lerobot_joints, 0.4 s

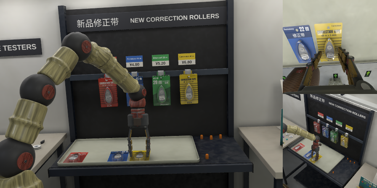R joints 29 30 13 86 -6 60 152, 552 -312 34, -18 -1 -98, 5 -100 0, 62. Torso joints 40. Base. Camera -862 -551 566, 97 15 -18, 14 -99 -5
{"j1.pos": 28.5, "j2.pos": 30.4, "j3.pos": 12.8, "j4.pos": 85.8, "j5.pos": -6.2, "j6.pos": 59.5, "j7.pos": 152.0, "grip.pos": 47, "t1.pos": 39.7, "forward.pos": 0.0, "left.pos": 0.0, "turn_left.pos": 0.0}

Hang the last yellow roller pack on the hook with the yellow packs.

{"j1.pos": 28.4, "j2.pos": 30.4, "j3.pos": 13.1, "j4.pos": 85.9, "j5.pos": -6.6, "j6.pos": 58.9, "j7.pos": 152.5, "grip.pos": 33, "t1.pos": 39.7, "forward.pos": -0.1, "left.pos": 0.1, "turn_left.pos": 0.0}
